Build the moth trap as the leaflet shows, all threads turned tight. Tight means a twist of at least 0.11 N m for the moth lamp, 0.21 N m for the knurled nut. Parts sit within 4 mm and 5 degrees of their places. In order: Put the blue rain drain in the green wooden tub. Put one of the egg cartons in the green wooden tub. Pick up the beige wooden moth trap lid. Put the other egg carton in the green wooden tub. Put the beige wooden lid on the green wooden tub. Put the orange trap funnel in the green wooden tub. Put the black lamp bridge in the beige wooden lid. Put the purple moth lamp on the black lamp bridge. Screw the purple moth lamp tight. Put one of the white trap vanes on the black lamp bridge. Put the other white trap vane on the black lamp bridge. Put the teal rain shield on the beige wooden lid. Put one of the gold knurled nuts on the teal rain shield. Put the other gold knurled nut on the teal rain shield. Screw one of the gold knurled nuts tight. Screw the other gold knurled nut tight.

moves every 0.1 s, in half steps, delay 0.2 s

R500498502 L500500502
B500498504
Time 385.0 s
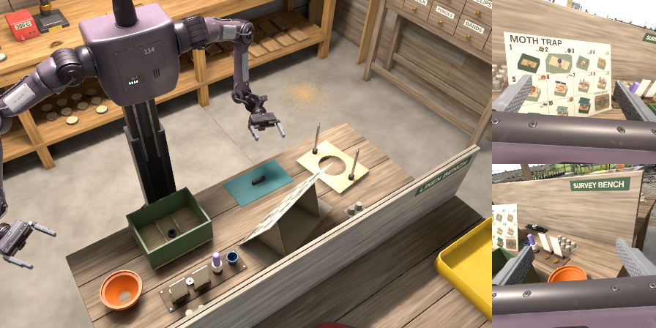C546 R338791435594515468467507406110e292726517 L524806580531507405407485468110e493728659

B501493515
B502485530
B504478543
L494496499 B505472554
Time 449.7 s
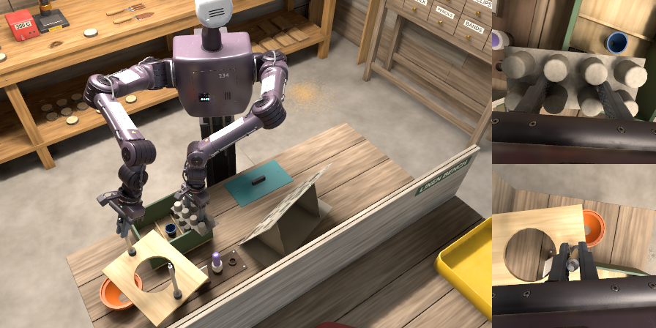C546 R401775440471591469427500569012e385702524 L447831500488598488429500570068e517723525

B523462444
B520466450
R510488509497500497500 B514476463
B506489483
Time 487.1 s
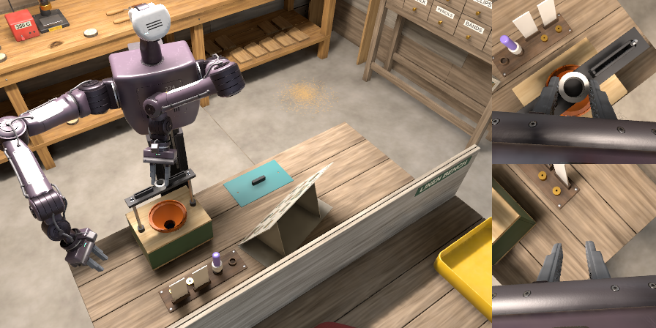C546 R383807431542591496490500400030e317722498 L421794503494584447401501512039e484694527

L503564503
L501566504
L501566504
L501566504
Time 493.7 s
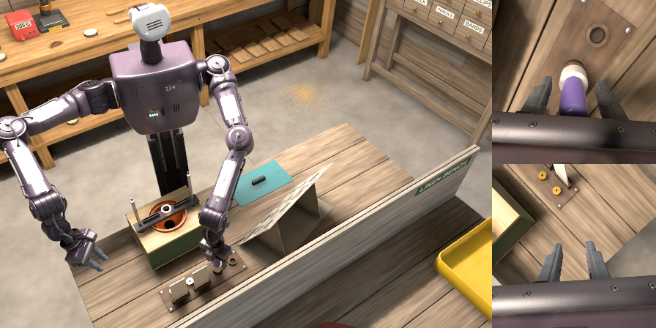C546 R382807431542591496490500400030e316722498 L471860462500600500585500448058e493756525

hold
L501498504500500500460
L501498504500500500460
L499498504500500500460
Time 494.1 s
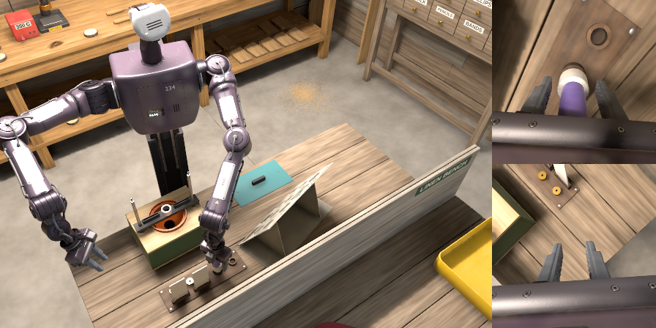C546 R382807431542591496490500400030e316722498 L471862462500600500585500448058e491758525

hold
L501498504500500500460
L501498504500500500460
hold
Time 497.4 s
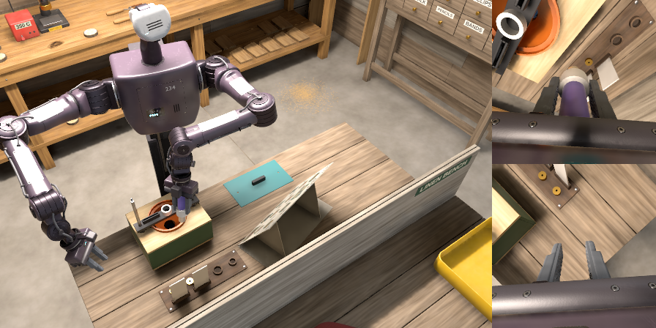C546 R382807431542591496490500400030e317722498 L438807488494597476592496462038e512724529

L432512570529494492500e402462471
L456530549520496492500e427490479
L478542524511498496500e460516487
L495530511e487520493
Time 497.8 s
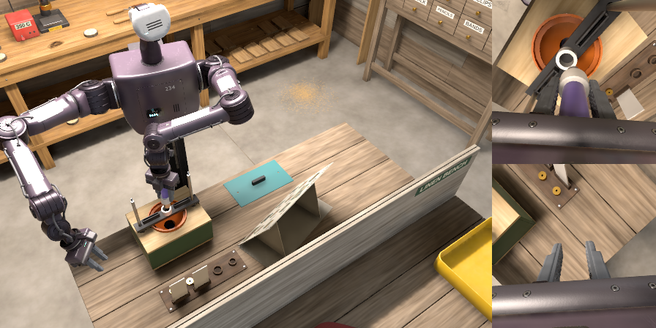C546 R382807431542591496490500400030e317721498 L422810503500600497594499466038e492715521

hold
L501498502
hold
hold
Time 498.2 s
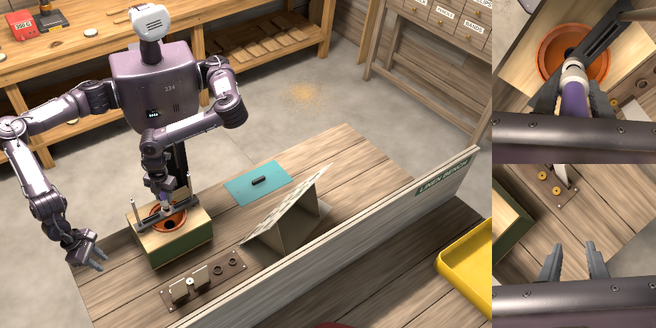C546 R383807431542591496490500400030e317721498 L421815505500600500594500467038e487717519

L500502502
L501508502
L503510503
L503512503
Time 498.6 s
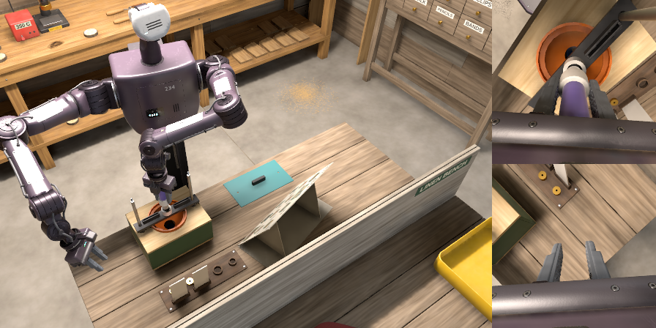C546 R382807431542591496490500401030e317721498 L421816505501600500594500466038e487718519

L501512502
L501512504
L501512504
L501512502
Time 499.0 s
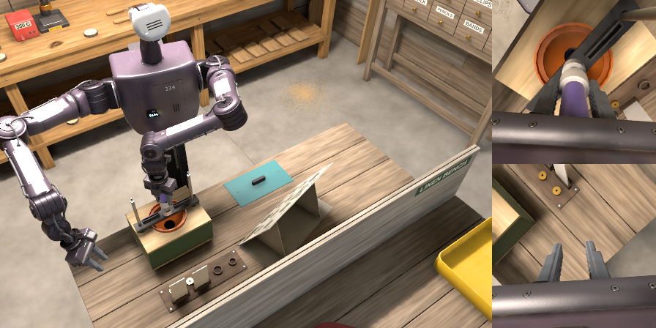C546 R383807431542591496490500400030e317721498 L421819505500600500594500466038e487719519

L501508502
hold
hold
hold
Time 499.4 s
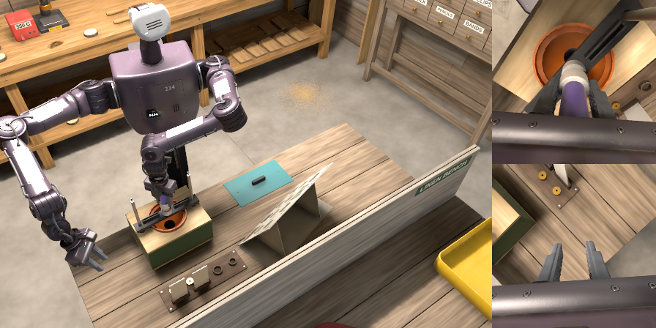C546 R382807431542591496490500400030e317721498 L421821505500600500594500466038e486721519

L501502502500546500506
L501502502500592500500e487474501
L501502504500608500500
L499502504500610500500e479464503
L499502504500612500500
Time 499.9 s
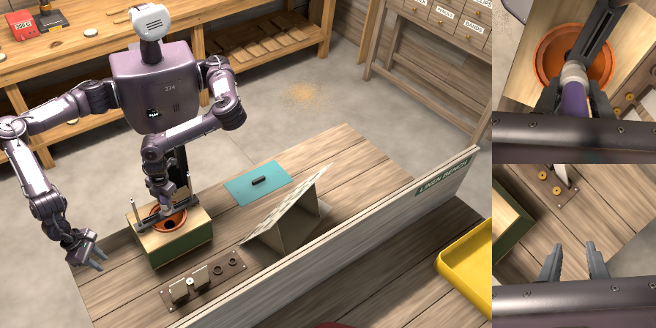C546 R383807431542591496490500400030e317721498 L421821505500600500571500430038e484716519

L501502504500612502500e476464507
L501502504500610500500
L501502504500610500500
L501502504500610500500
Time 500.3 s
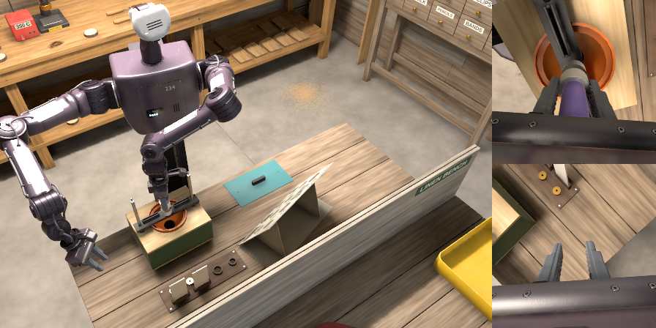C546 R383807431542591496490500400030e317722498 L421821504500600500507500400038e481710520

L501502506500610500500e485486503
L501502506500610500500e494496501
L501502506500610500500e494498501
L501502506502612500500e499506498
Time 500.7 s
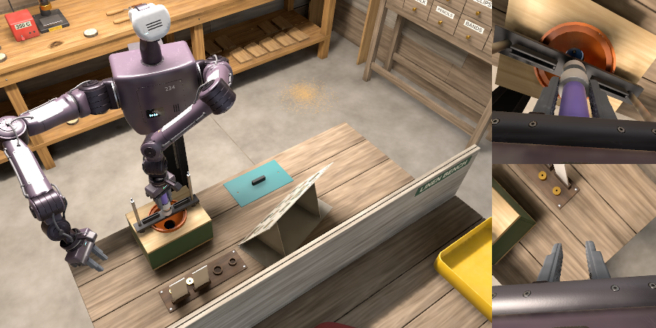C546 R382807431542591496490500400030e317721498 L421821504500600500424500435038e477704522

L501502506502610500500e501508496
L501502506500610500500e496502499
L501500506500610500500e498502500
L501500506502610500500e503508497
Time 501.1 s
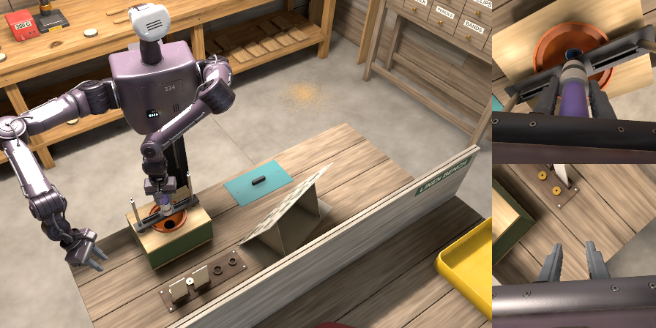C546 R382807431542591496490500400030e317721498 L421821504500600500400500502038e477704521

L501500506502610500500e499504498
L501500506502610500500e500504498
L503500507502610500500e498502500
L503500505502610500500e498500500
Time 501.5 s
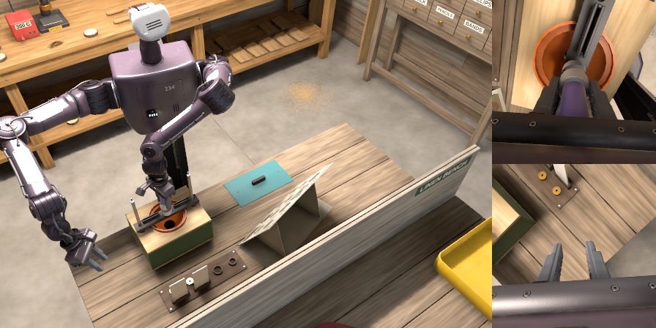C546 R383807431542591496490500400030e317721498 L421821504501600500442501581038e477704521

L503500505500610500500e500506498
L503500507500610500500e498504500
L503500505502610500500e496502499
L501500504502610500500e499506498
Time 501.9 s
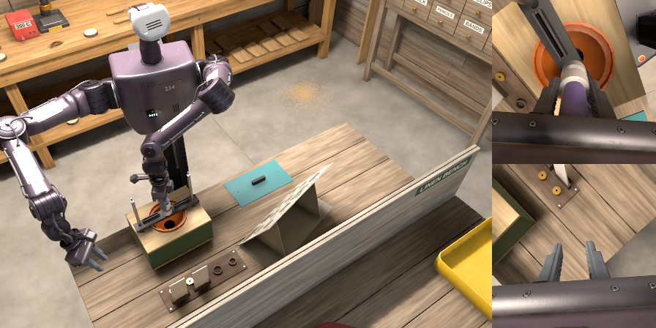C546 R382807431542591496490500400030e317722498 L421821505500600499521500598038e477704522

L501500504500604500514e496502499
L501500504500576500500
L501500504500542500500
L501500504500518500500
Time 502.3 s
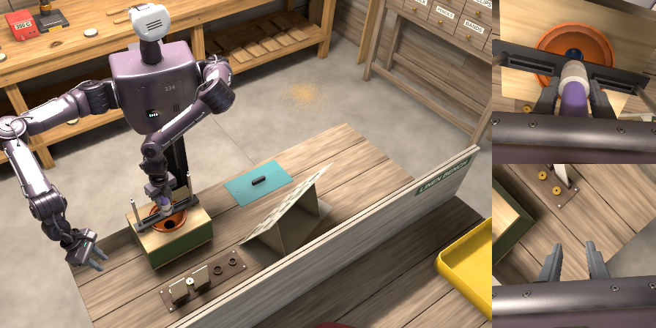C546 R383807431542591496490500400030e317722498 L421821505500600500584500555038e476703522

L501498502
hold
hold
hold
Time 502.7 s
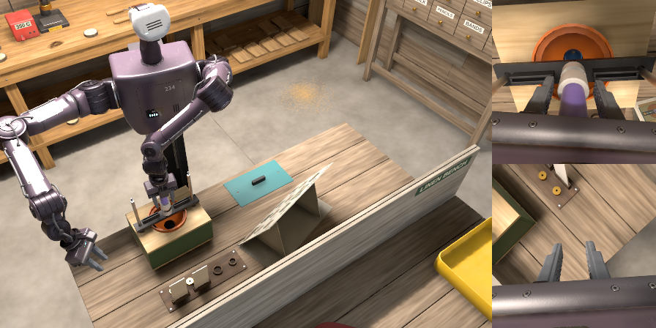C546 R382807431542591496490500400030e317722498 L421822505500600500590500543052e475703522

hold
hold
hold
L502500500
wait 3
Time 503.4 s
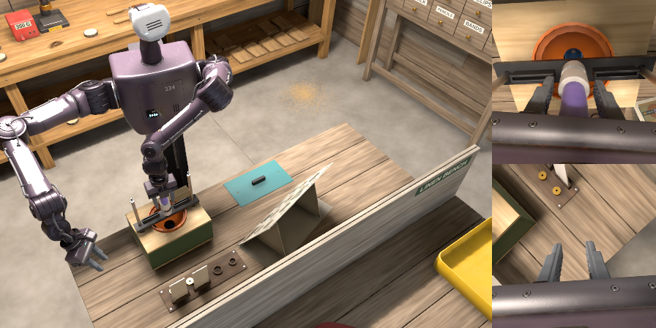C546 R382807431542591496490500400030e317721498 L421822504500600500590500544052e475703522

L501498504500456500500
L501498502500412500500
L501500502500396500500
L501500502500396500500
L501498502500396500500
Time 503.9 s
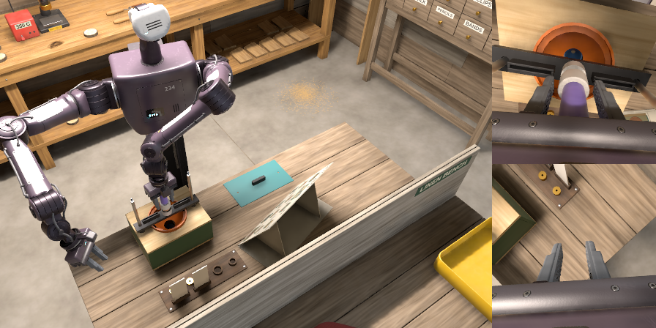C546 R382807431542591496490500400030e317722498 L421822505500600500564500577052e479708521

L501498502500396500500
L501498502498396500500
L501500502498396500500
L501500502500394500500
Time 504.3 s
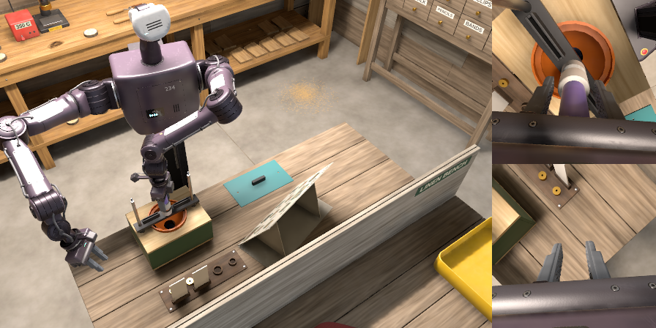C546 R382807431542591496490500400030e317722498 L421822505500600501500499600052e483713519

L501498502500394500500e507526497
L501498502500396500500
L499498504498396500500e502516499
L501500504500396500500e496508499
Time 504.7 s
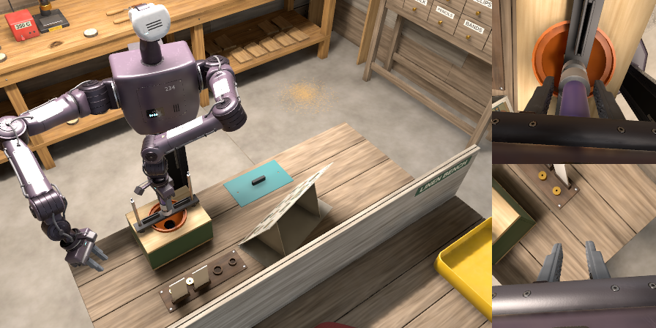C546 R383807431542591496490500400030e317721498 L421822505500600500429500570052e486720519

L501500504500396500500e496500499
L501498502500396500500e498502500
L501498502500396500500e498506500
L501498502500394500500e498504500
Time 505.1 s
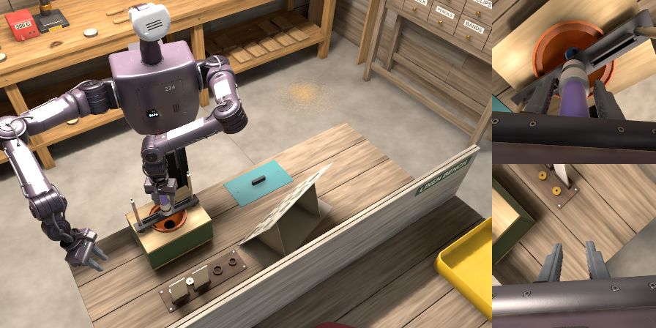C546 R382807431542591496490500400030e317721498 L421822505500600500400500499052e487722519

L501498502500394500500e498504500
L501500502500396500500e498498500
L501500502500396500500e496502499
L501498504500396500500e496500499
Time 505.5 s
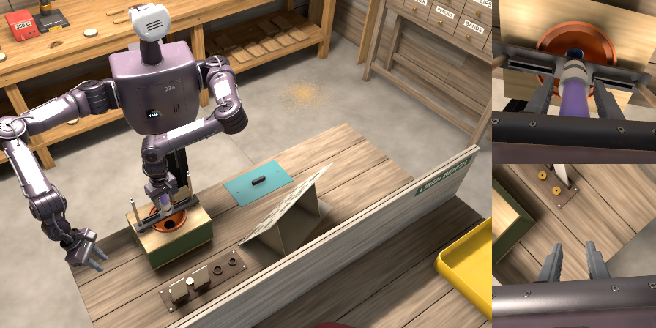C546 R382807431542591496490500400030e317722498 L421822505500600500431500428052e487723519

L501498504500394500500e498504500
L501498502500394500500e492498500
L501498502500396500500e498502500
L501498502500396500500e498500500
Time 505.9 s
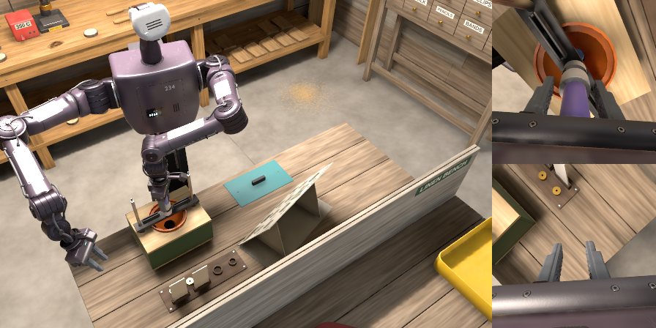C546 R382807431542591496490500400030e317721498 L421822505500600500503500400052e487723519

L501500502500394500500
L501500502500396500500e498516500
L501498502500400500496e498498500
L501498504500428500500
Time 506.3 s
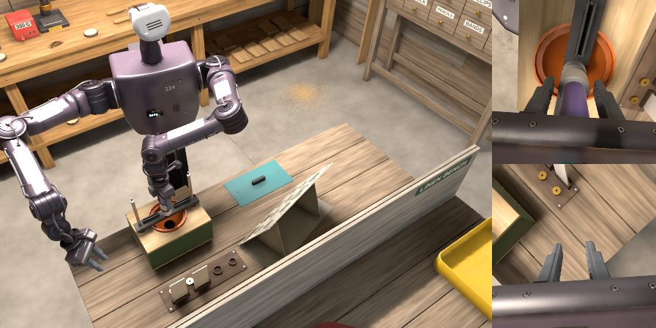C546 R382807431542591496490500400030e317722498 L421822505500600500580500440052e488724519

L501498504500460500500
L501500502500482500500
L501500502500494500496
hold
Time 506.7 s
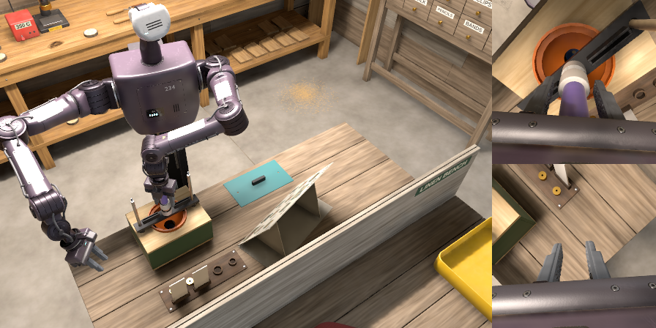C546 R382807431542591496490500400030e317721498 L421822505500600500598500480049e488725519

L500498502500500500496
hold
L501498502498502500496
hold
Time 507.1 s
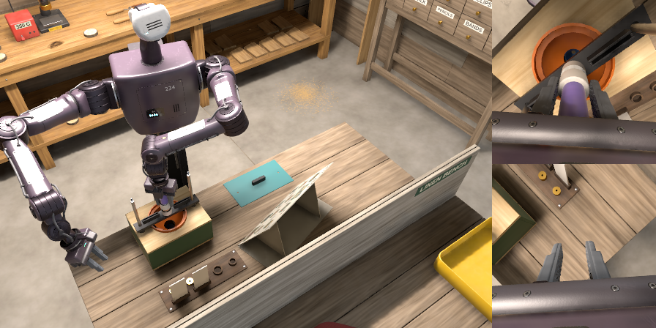C546 R382807431542591496490500400030e317721498 L421822505500600500599500483041e488725519

L501498502500500500500
hold
L501498502500506500496
L501498504500544500500
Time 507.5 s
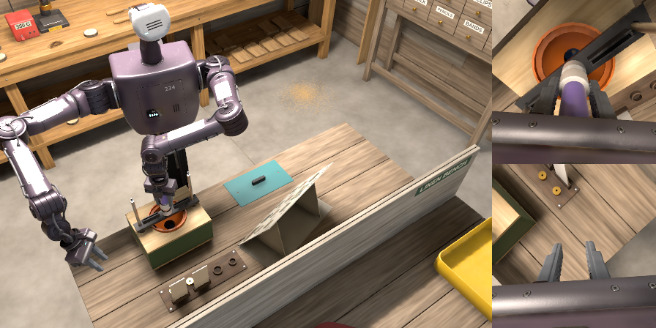C546 R382807431542591496490500400030e317721498 L421822505500600500598500483039e487725518

L501500504500584500500e490474500
L501500504500602500500
L501500504500604500500e481464502
L501500504500604500500
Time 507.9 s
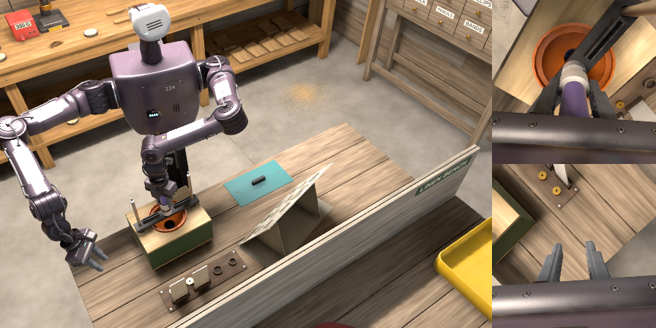C546 R383807431542591496490500400030e317721498 L421822505500600500588500452039e487722519

L501500504500604500500
L501500504500604500500e481468504
L501500504500606500500
L501500504500606500500
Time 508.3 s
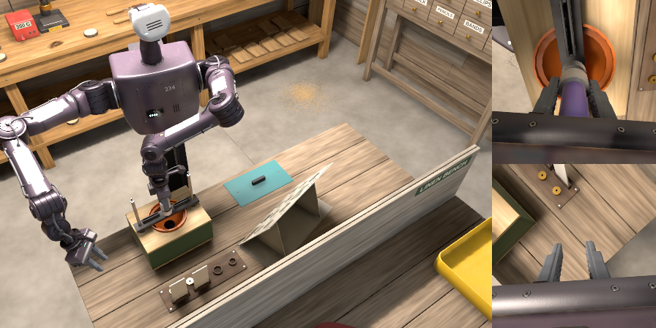C546 R382807431542591496490500400030e317721498 L421822504501600500519500402039e482713519

L501500504500604500500e476468507
L501498504500604500500
L501498504500604500500e487486503
L501500504500606500500e494496501
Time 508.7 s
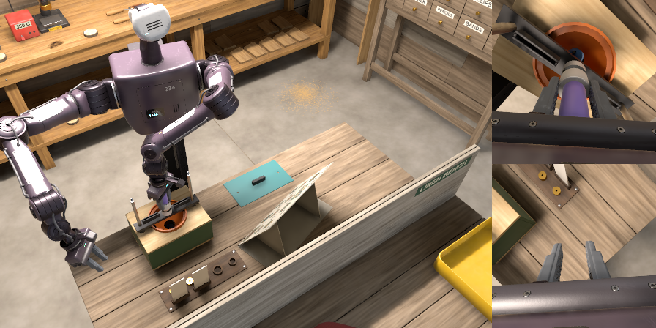C546 R382807431542591496490500400030e317721498 L421822504500600500451500413039e479707521

L501500504502606500500e496500499
L501500504502604500500e500506498
L501500504500604500500e500506498
L501500504500606500500e500506498
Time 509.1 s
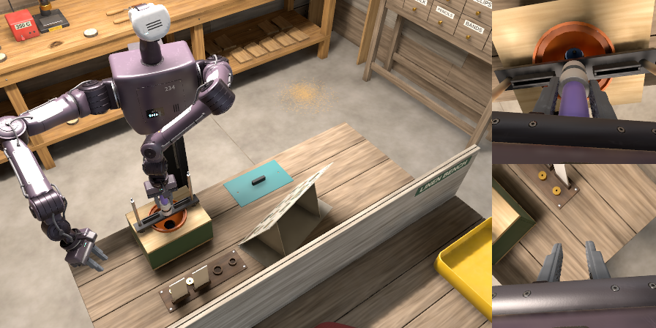C546 R382807431542591496490500400030e317721498 L421822504500600500403500474039e477705521

L501500504500606500500e500506498
L501500504502604500500e498500500
L501500504502604500500e500504498
L501500504500604500500e502502499
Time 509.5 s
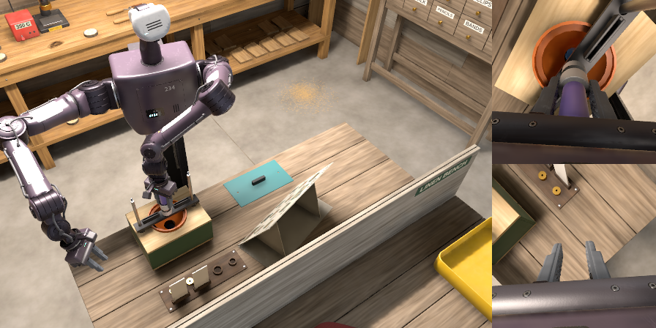C546 R382807431542591496490500400030e317722498 L421822504501600500414501551039e477705521

L501500504500604500500e498502500
L501500504502606500500e498500500
L501500504502606500500e500504498
L501500504500604500500e505508497
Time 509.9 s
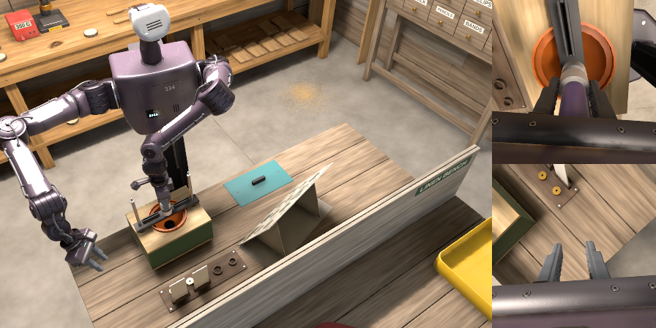C546 R382807431542591496490500400030e317722498 L421822505501600500485500599039e476705521

L501498504500604500500e500506498
L501498504502604500500e494498501
L501498502502600500513
L501498504500574500500
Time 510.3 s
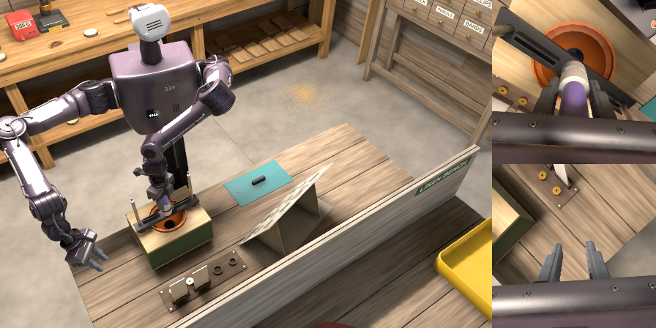C546 R382807431542591496490500400030e317721498 L421822505500600500560500580039e477705521

L501498504500542500500
L501498502500518500500
hold
hold
